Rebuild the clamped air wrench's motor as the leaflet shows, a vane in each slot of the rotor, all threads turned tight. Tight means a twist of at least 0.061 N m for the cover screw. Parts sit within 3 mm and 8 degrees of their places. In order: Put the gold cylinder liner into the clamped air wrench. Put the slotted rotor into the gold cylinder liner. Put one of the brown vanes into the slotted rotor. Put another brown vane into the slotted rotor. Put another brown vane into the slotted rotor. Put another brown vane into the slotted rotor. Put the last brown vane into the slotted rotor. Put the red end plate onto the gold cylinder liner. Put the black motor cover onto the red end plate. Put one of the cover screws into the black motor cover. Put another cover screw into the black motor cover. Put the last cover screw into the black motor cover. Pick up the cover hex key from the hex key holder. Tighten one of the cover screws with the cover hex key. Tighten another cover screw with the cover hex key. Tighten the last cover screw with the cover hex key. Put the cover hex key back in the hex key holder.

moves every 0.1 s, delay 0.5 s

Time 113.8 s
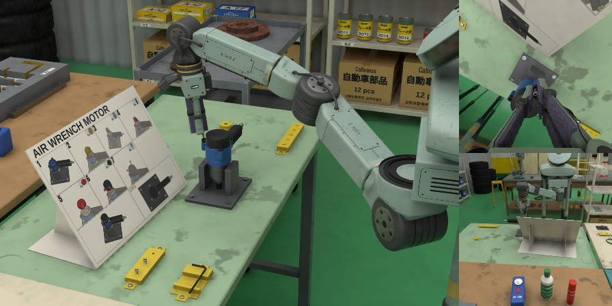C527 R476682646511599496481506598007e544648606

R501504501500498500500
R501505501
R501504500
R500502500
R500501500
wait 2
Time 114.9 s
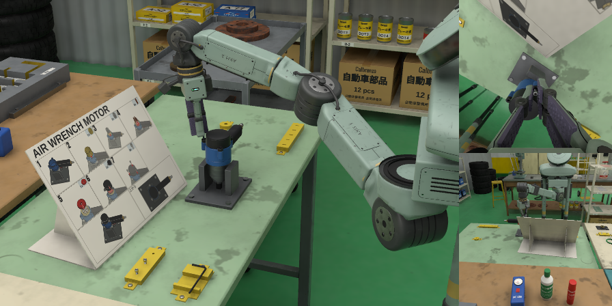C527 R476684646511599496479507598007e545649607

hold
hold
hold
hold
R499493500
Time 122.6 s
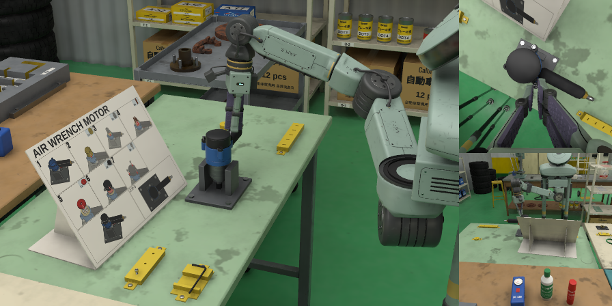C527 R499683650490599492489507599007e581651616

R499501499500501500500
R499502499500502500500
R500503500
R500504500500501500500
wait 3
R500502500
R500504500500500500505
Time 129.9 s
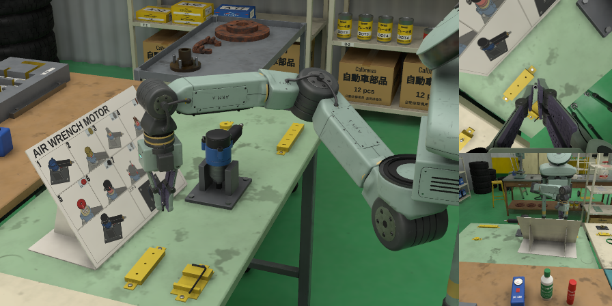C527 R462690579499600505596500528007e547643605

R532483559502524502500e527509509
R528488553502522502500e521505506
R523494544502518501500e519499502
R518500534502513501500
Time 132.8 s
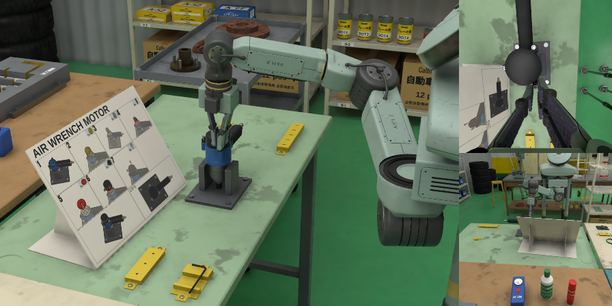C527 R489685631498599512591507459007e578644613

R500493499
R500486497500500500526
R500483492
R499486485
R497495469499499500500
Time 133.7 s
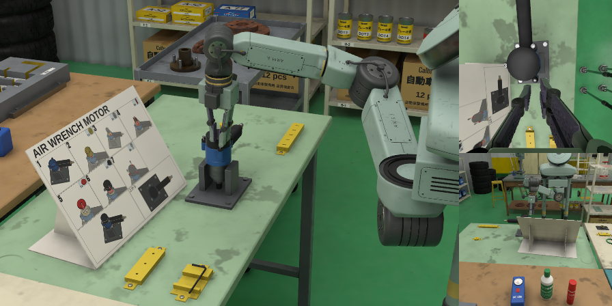C527 R489679628498599512591507459024e577641612

R494525432497499502500e481521508
R494526431497499501500e477512503
R494526430497498501500e475505499
R494527431497498502500e470503496
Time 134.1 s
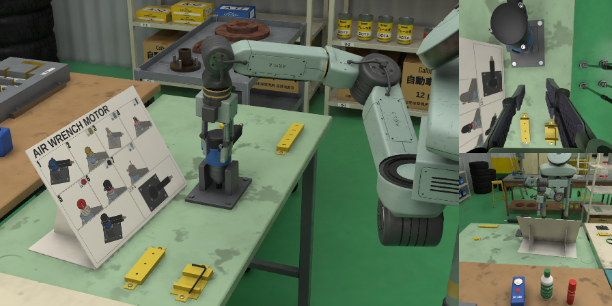C527 R487685602495599510592508461038e577640611

R494529433e466503494
R494529438497499502500
R495529442
R496527455498499501500
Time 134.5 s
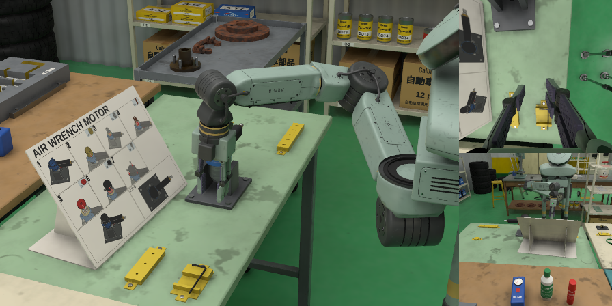C527 R484696573493599507592509463038e569645613

R497525469498499501500
R498520485
R499515496
R500508500
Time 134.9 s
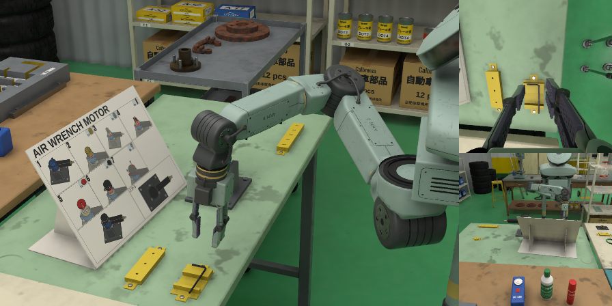C527 R483707551491599505593510464038e554646609

hold
hold
hold
hold
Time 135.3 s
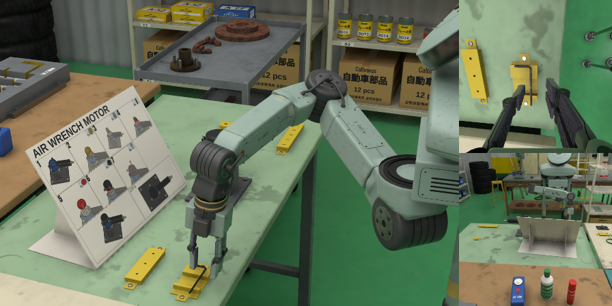C527 R482715543491599504593510464038e548648607

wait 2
R499502501
R499505501
R500510500
R501512499
R500511500
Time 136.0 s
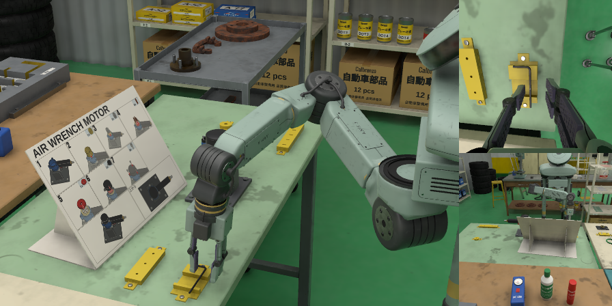C527 R482716543490599503593510464038e548648608

R500508500
R500504500
hold
hold
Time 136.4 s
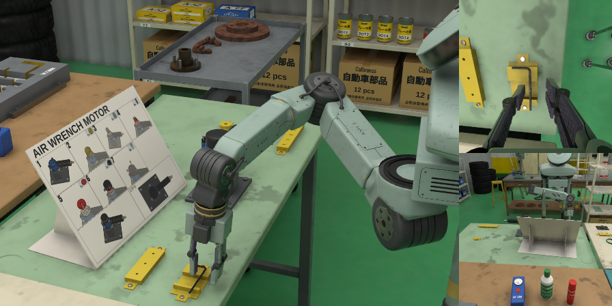C527 R482719543490599503593510464038e547649608

R500500500500500500462
hold
hold
hold
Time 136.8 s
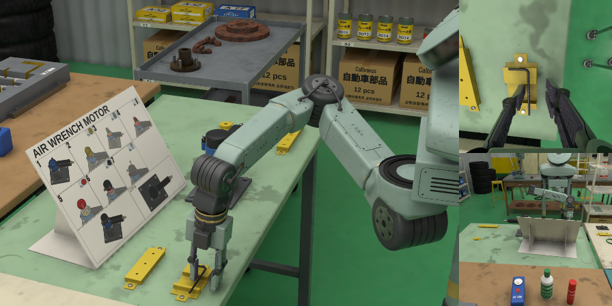C527 R482721543490599503593510464038e547650608

hold
hold
hold
hold
hold
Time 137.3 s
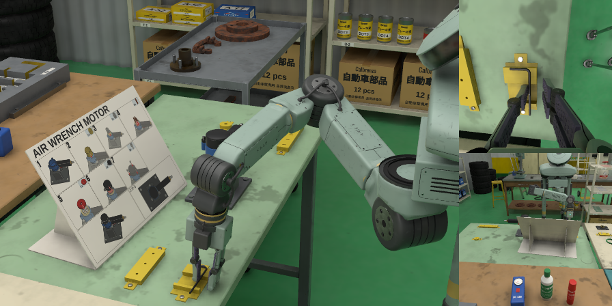C527 R482721543490599503593510464018e547650608

hold
hold
hold
hold
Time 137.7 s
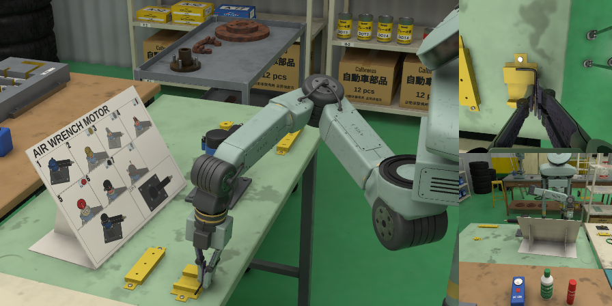C527 R482721543490599503593510464004e547650608

hold
R500498500500500499500
R501496499499500497500
R504493497497500491500
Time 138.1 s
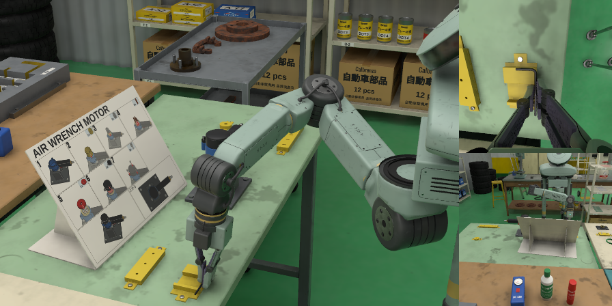C527 R482721543491599503593510464003e547650608

R508492495494500484500
R510491494492500478500e482513496
R511491494490500475500
R509493494490500475500
R507496494491500477500e478506489
R504500495494500482500e482497488
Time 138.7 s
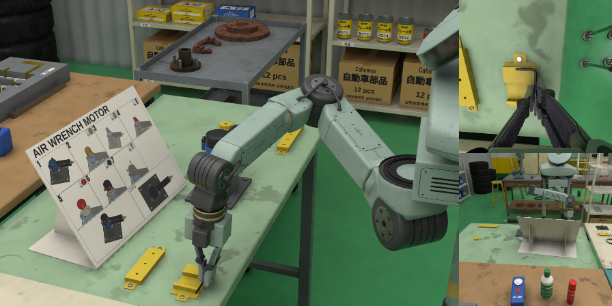C527 R483719542502600499593498464003e544651607

R502501497495500487500e486497490
R500503499497500493500
R499506500
R498505500
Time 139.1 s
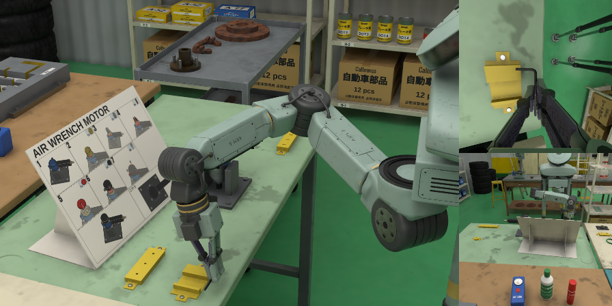C527 R487716540532594487588466466003e536656604

R497503501501500501500
R496500501502500504500
R497498501502500507500
R496496502504500511500
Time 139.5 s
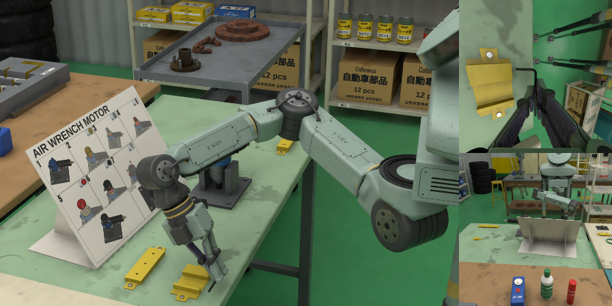C527 R487717539547587482581450469003e532656602

R495495502505500514500e513488504
R495495502506500516500e514493506
R494495503506500517500e515493506
R493497503507499517500e514490504
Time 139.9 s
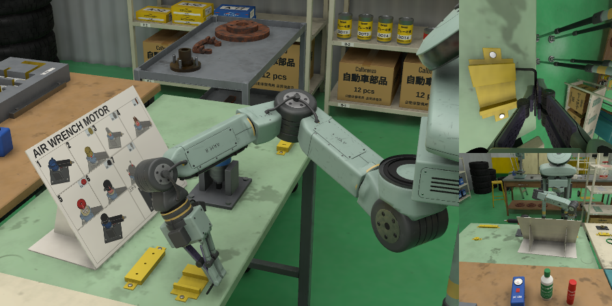C527 R486718539542589484583455468003e533655602

R493498503506499516500
R494500502505498514500
R496500502504497511500
R498500501503497507500
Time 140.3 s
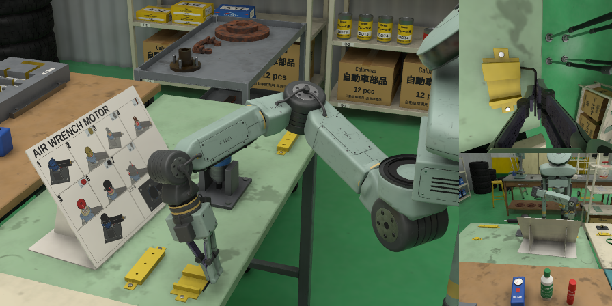C527 R485716539526596490590472465003e539651604

hold
R500500500500499501500
hold
hold
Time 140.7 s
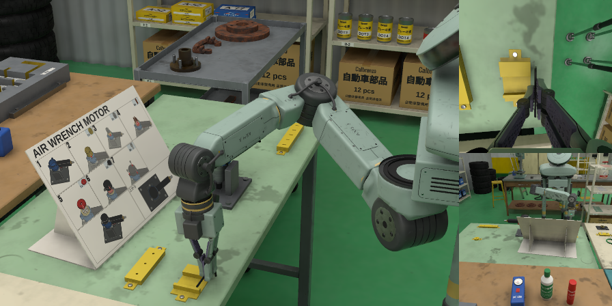C527 R482715541505600498594495466003e544647605

R501494499
R503487500
R503479507500495500500
R503476517500489500500
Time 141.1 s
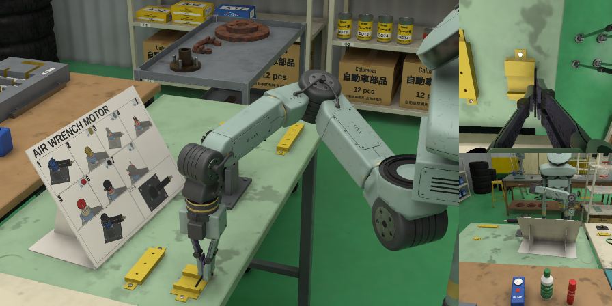C527 R482715541500600500595500468003e545646605

R501475531500476500500
R499475541500464499500
R498477547500456499500e518520515
R497479549500452499500e515521513
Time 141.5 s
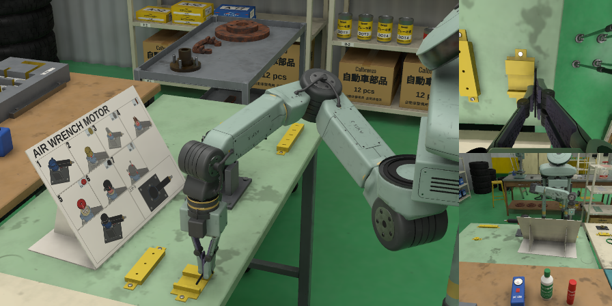C527 R483712541500600500595500469003e546645606

R497480549500451500500e512520511
R497480551500449500500e512513508
R497482550501450500500e512499503
R496482551501449500500e512495501
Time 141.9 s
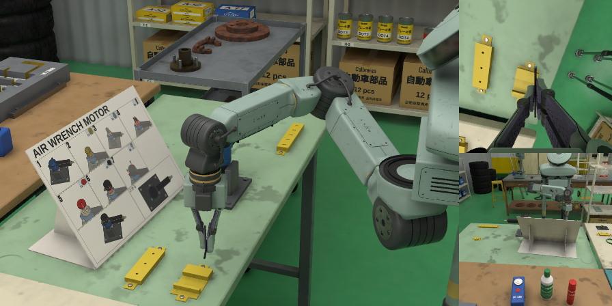C527 R483701554500600499600500507003e555649611

R496482550500449500500e511490499
R496482551500449500500e506496500
R496482550500449500500e504494499
R496483549500450500500e501493498
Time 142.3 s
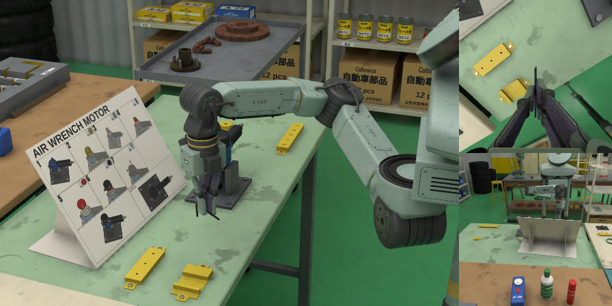C527 R481692577501600499565500576003e560654614

R496483551500449500500e497496498
R496484551499449501500e492500498
R496485551499449500500
R495484550500450501500
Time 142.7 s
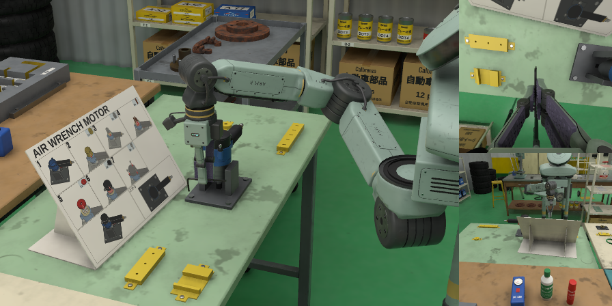C527 R480685595502600499508501600003e563652614

R495484550500450501500
R496486549500451501500
R496489548500453500500e475486486
R495490546500455501500e471485482
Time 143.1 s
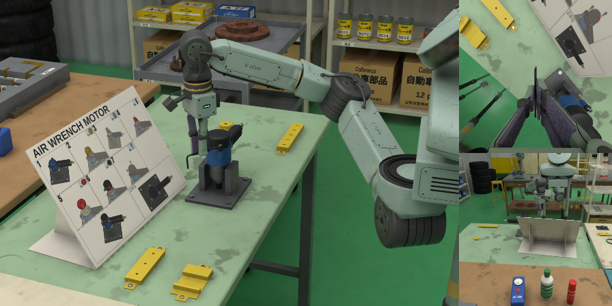C527 R479679616502600498441503581003e560651613

R495492538501463501500
R496496527501475501500
R497499520501483500500
R497500519501486500500
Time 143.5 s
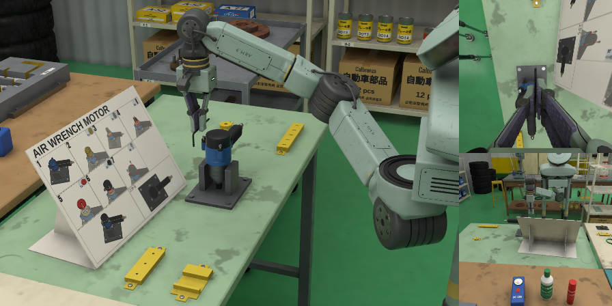C527 R477672637503600497403503524003e551648609

R497504515501488500500
R498512509501492500500
R498517505
R500516503501499500500
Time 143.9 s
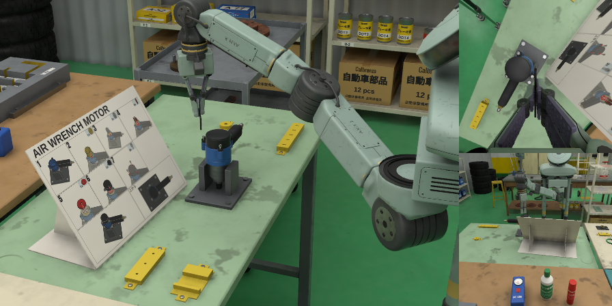C527 R476670651503600497402502478003e539645602

R499511500
hold
R500502500
hold
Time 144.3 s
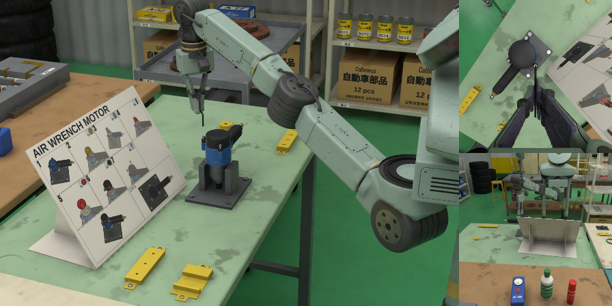C527 R475673656503600498407503464003e534647599

hold
hold
hold
hold
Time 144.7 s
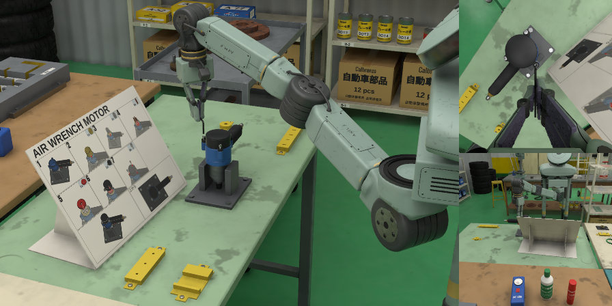C527 R475677656503600499407502464003e538648603

R496501497500487499500
R494503494500477499500
R494503494501481499500
hold
R501500500500502500500
R502501501499506500500
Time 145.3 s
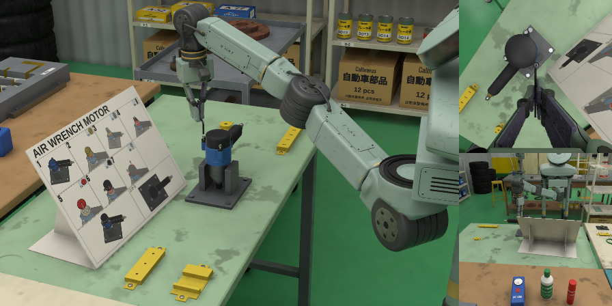C527 R474677656504600499411503454003e537648602

R502502502499508500500
R502502501500507500500
R502502501500507500500
R502502501500507500500
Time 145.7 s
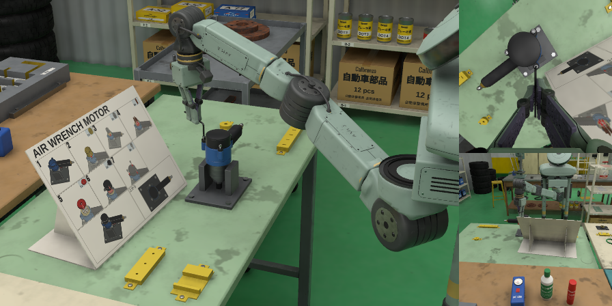C527 R474678655504600500416504445003e538649603

R502501501500506500500
R501500500501503500500
hold
R500501500500501500500
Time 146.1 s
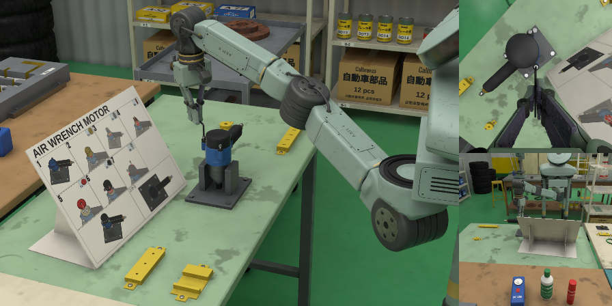C527 R475679655504600499411503455003e538649603

hold
hold
R503501501500510500500
R507501502500521500500
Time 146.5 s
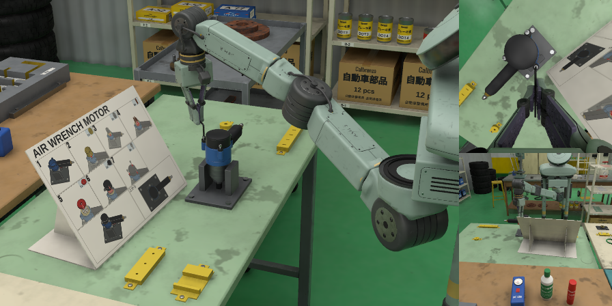C527 R475679655504600499409503459003e540649604

R512501503500535500500
R515501501500545500500
R518501498500553500500
R518500495500557500500
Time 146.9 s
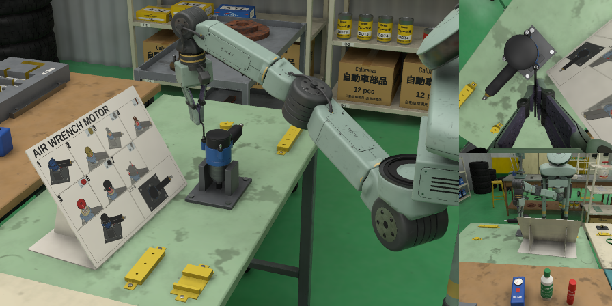C527 R476679656504600499405503468003e540649604

R517500491499559499500
R515500487499560499500
R512500485499558500500
R509500482499559500500
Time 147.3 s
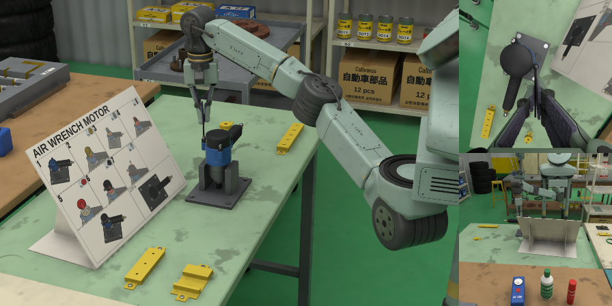C527 R482679656501600497405502532003e549650609

R505500480499560500500
R500500480499560499500
R496500481498559500500
R492500482498559500500
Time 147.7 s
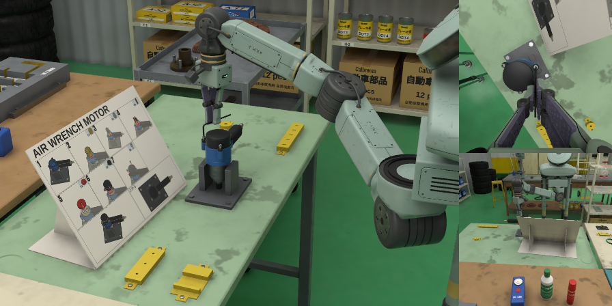C527 R487679651499600497451502587003e563650613

R488500484499559500500
R485500487499559500500
R483501489500560501500
R482501494500559501500
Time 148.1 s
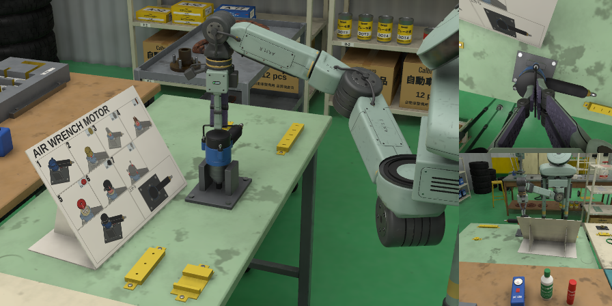C527 R488679643497600499532502595003e570648614

R480501498500559501500
R480500502499560501500
R481500506500559501500
R483500510500559501500
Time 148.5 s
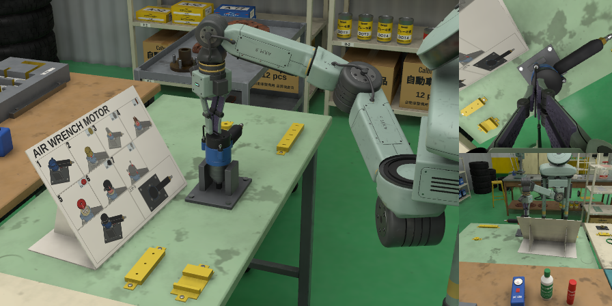C527 R483679638497600501592502539003e568643612

R485501513501559500500
R488501516501559500500
R491501518501559500500
R496500518501557501500
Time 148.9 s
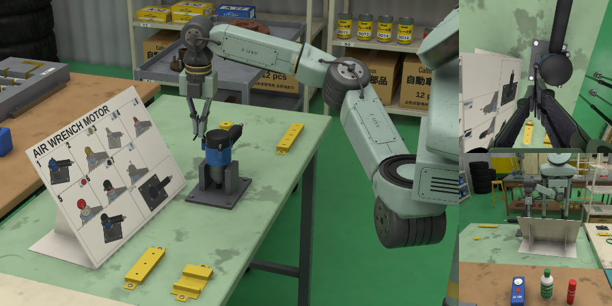C527 R475679638499600503590502457003e559640608

R499501517501551500500
R501500514501542500500
R502500509501528500500
R501501505501517500500e496492493
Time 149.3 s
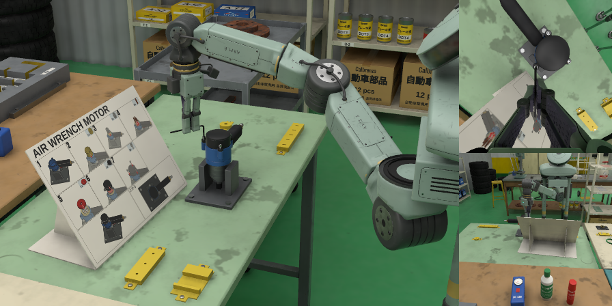C527 R470679644502600502528502404003e547640604

R501501503500511500500e494483487
R501500503500507500500
Re498492494
hold
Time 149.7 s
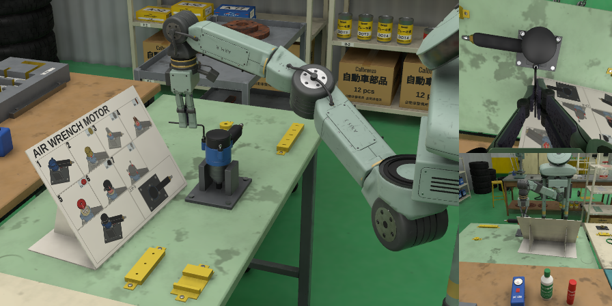C527 R470679649503600502469502405003e541642602

hold
R500499499501496500500
R499497498501492500500
R499496496501487500500
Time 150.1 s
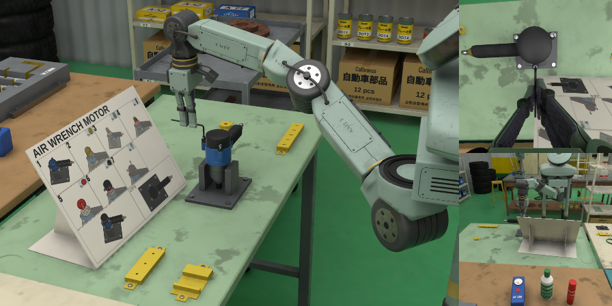C527 R470679650503600501459502409003e540637598

R498496494500482500500
R498498491500472500500
R498499486500460500500e512497507
R500500483500451499500e520502512
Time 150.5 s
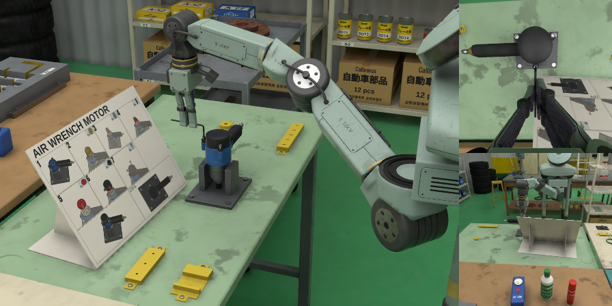C527 R470678650503600502466503406003e540636598

R503501482499446500500e524511519
R508500482499443500500e528511519
R512500484500442500500e529507516
R515499487500442500500
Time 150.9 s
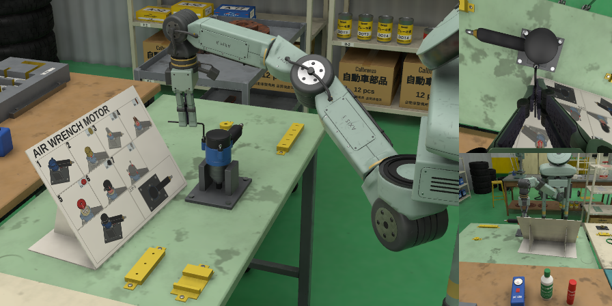C527 R469678646502600503502503400003e544634598

R518500491499442500500
R520500494499441500500
R521500498499442500500
R520500502500443499500
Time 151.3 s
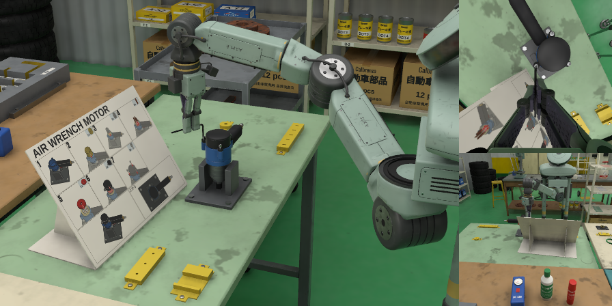C527 R472678639499600505573504432003e555637605

R519501507500442499500
R517501510500442499500
R515501514499441500500
R512500517500441500500e501507503
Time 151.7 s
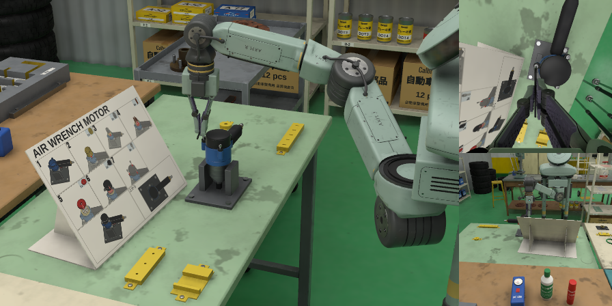C527 R480677636496600503600504508003e566639610

R508500519500441500500
R504500519501442500500
R499500520500442500500
R495501520500442500500
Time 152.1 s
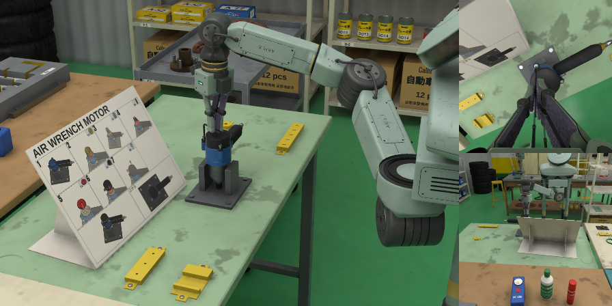C527 R487678640496600499563503578003e571644613

R492500518501442500500
R488500516501441500500
R484500514501442500500
R481501510501442500500
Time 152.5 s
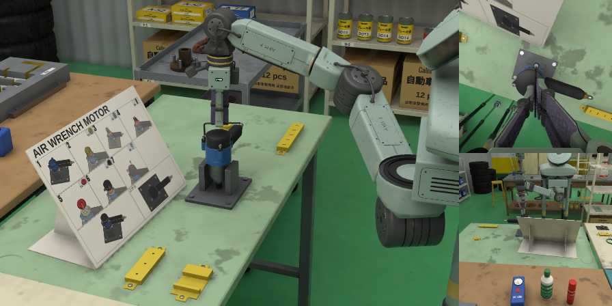C527 R489678648498600496484504599003e567647613

R481501506501443501500
R482500503501448501500
R485499500501457500500
R488499499501469500500
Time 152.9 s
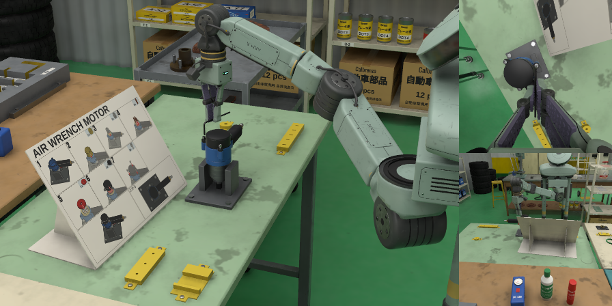C527 R485678655501600495417504555003e553648610

R492499498501479500500
R496500499501488500500
R498500499501493500500
R499500500500497500500
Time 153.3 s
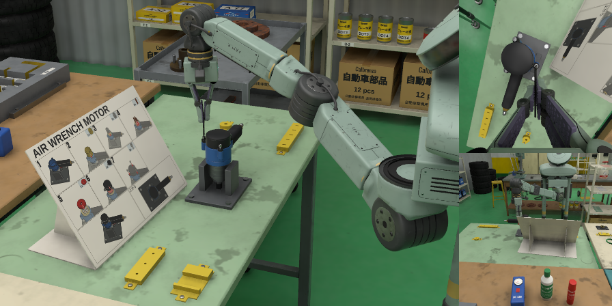C527 R478678657503600497401503486003e540648604

hold
hold
hold
R501501499500502500500
